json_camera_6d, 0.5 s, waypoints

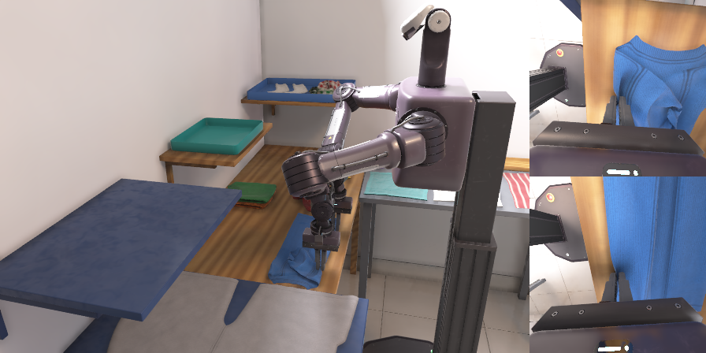R 260 188 1654, 3 92 39, -96 -8 28, 4. L 178 284 1435, 2 92 38, -95 -9 28, 5. Base. Camera 1624, -3 -92 -39
{"right": {"position": [0.260, 0.188, 1.654], "rotation": [-0.287, 0.381, -0.879, -0.957, -0.083, 0.277], "gripper": 0.004}, "left": {"position": [0.178, 0.284, 1.435], "rotation": [-0.296, 0.374, -0.879, -0.955, -0.092, 0.282], "gripper": 0.005}, "base": [0.000, 0.000, 0.000]}

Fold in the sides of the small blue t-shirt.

{"right": {"position": [0.264, 0.189, 1.653], "rotation": [-0.288, 0.382, -0.878, -0.957, -0.082, 0.278], "gripper": 0.024}, "left": {"position": [0.182, 0.284, 1.434], "rotation": [-0.296, 0.373, -0.879, -0.955, -0.090, 0.283], "gripper": 0.024}, "base": [0.000, 0.000, 0.000]}
